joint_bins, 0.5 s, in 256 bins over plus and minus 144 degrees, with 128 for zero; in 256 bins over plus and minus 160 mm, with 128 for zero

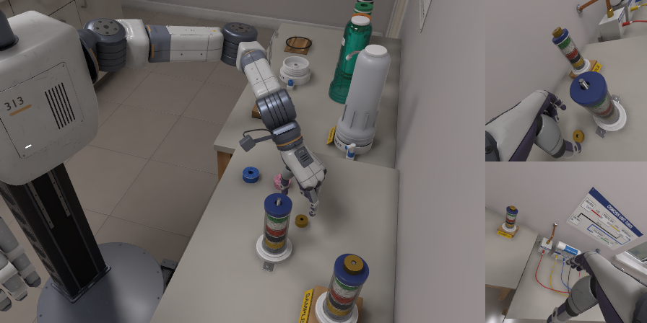R joints 120 60 -76 113 90 -98 52, 472 -257 416, 0 0 -100, 100 0 0, 96, tips 15 -12 123, 21 106 124, 4 106 125, -13 107 122, -28 104 102. L joints 71 59 -74 103 60 -61 36, 600 265 109, 0 0 -100, -98 21 0, 47, tips 15 -5 125, 15 -89 125, 6 -44 74, -10 -40 64, -21 -39 59. Torso joints 672. Base. Camera 843 -304 800, -42 60 -68, 81 58 1

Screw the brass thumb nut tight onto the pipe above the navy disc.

128 128 128 128 128 128 128 255 128 128 128 128 128 128 128 128 128 128 128 128 128 128 128 123 129 127 124 126 134 126 125 128 128 128 128 128 128 128 128 128 128 128 129 128 128 128 128 128 128 128
